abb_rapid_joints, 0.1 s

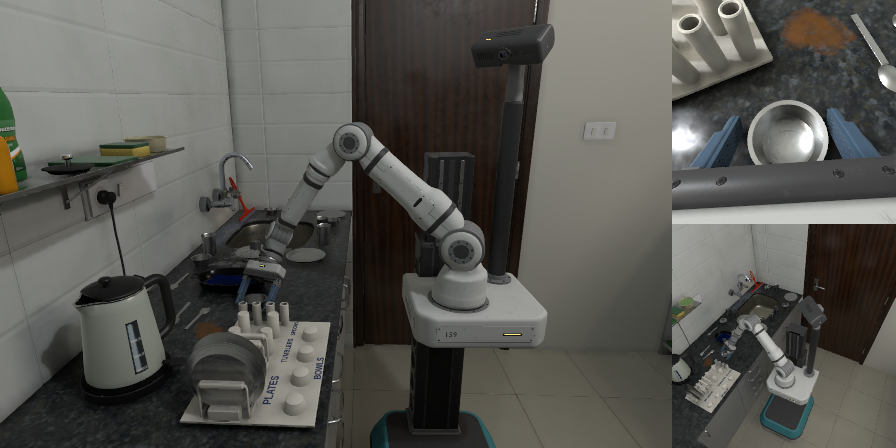R joints 106 43 103 64 51 -134, 54 -577 863, 65 -27 -71, -38 -92 0, 86. Torso joints 468. Base. Camera 1129 -305 1419, -96 -3 -29, -3 100 -2
MoveAbsJ [106.2,42.5,103.3,64.4,50.7,-134.0], vmax, fine, tool0;
g_MoveTo 85.8;
Set_torso [467.5];
Set_base [0.0,0.0,0.0];

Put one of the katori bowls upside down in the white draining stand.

MoveAbsJ [106.2,42.6,102.9,63.8,51.0,-133.1], vmax, fine, tool0;
g_MoveTo 62.8;
Set_base [-0.1,0.0,0.0];
